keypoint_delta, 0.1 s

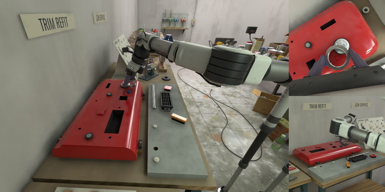R -72 314 677, -38 92 13, 32 0 95, 72. Base. Camera 1275, 1 51 86, 100 -3 0

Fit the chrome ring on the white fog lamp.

R489499518501500513497500493 B500500500
